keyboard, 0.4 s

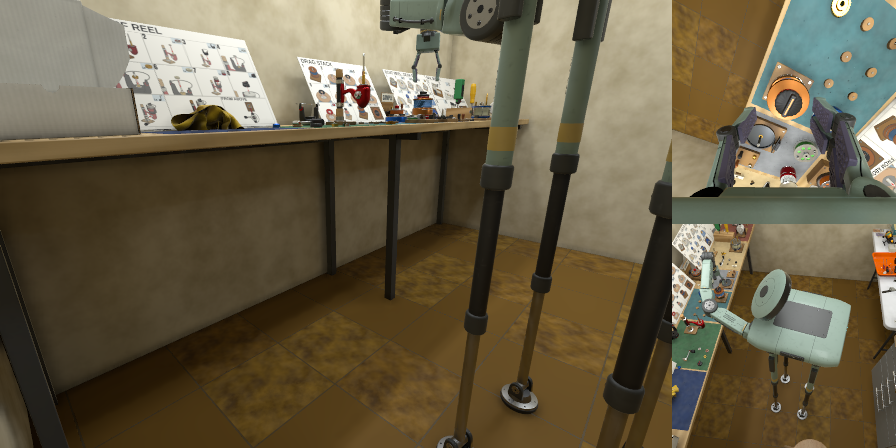R 352 -147 1407, 0 100 1, -95 0 31, 70. Base. Camera 802, -1 30 95, 100 2 0

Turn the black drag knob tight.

> d17 r37 s24
